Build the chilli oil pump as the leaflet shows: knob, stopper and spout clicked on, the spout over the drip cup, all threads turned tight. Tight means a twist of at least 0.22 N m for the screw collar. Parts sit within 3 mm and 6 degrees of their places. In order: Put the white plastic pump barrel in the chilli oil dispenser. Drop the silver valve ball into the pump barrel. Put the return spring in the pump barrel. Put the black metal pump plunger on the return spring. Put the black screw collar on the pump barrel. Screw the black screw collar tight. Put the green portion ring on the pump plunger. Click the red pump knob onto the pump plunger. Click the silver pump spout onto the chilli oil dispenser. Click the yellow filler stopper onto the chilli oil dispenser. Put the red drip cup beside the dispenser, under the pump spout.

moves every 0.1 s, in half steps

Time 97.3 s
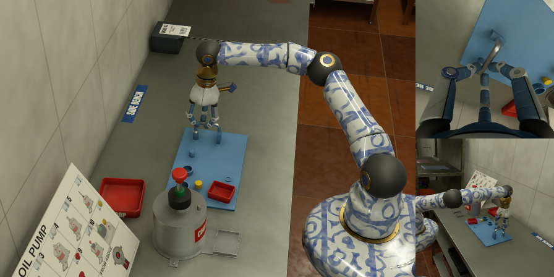C541 R503770577494600500486499401014t500484646i513508646m488507646e588709566

Rt500517491i479488487m522488486
Rt500520488i478487484m522486483
Rt500518489m518487485
Rt500516492i485489489m515487488
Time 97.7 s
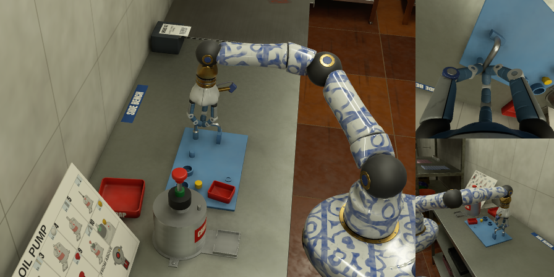C541 R503770577494600500486499401004t500487645i507506643m495507643e588709566

Rt500512495i489491492m511489492
hold
R500496500t500512494
R500480500
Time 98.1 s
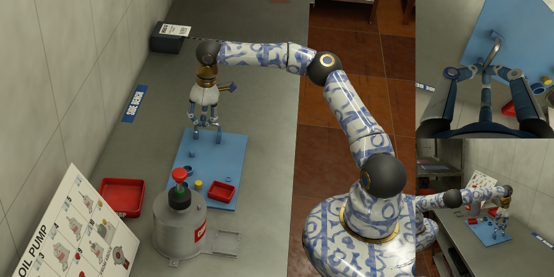C541 R503769577494600500486499401004t500487645i507506643m495507644e588709566

R503458496
R507438481
R513426463t500513493i488490491m512488490
R519428438t500515491i485489489m514487488
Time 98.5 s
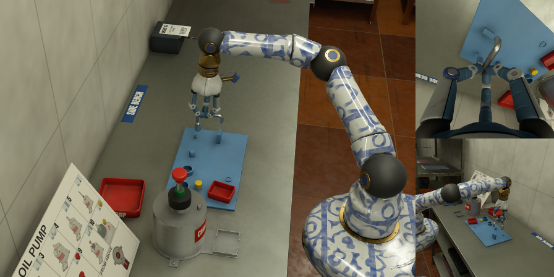C541 R505756572494600500486500401004t500487645i507506643m495507644e590703563

R525436417t500517490i483488487m516485486
R525444404499498498500t500518490i482487486m517484485e525460484
R526450399t500516492i484488488m516487487
R522458397t500512494i489491492m511490491
